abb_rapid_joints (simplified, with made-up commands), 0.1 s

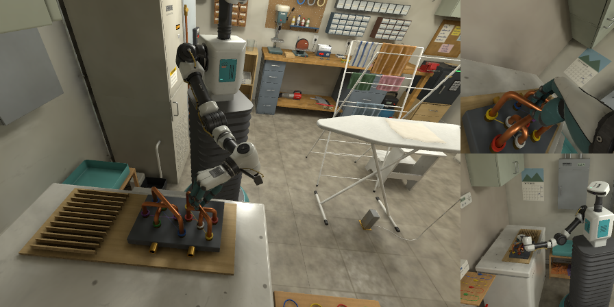R joints 45 -10 49 -72 -86 83, 622 -289 142, 10 -47 -88, 21 -85 48, 9, tips 14 34 124, 24 58 126, 7 59 126, -11 43 56, -22 41 51. Torso joints 390. Base. Camera 1054 -396 695, -72 33 -61, 36 93 8
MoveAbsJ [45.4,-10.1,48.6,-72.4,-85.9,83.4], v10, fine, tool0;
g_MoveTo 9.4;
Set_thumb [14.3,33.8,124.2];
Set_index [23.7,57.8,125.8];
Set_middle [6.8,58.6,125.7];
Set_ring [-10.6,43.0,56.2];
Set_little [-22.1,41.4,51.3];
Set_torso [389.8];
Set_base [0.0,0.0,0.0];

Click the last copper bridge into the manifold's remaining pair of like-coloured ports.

MoveAbsJ [45.2,-10.1,48.2,-72.4,-85.7,84.0], v30, fine, tool0;
g_MoveTo 0.0;
Set_thumb [16.8,56.7,115.3];
Set_index [21.8,45.7,121.1];
Set_middle [5.2,48.2,120.4];
Set_ring [-10.8,43.3,56.1];
Set_little [-21.4,40.7,52.0];
Set_base [0.1,0.0,0.0];
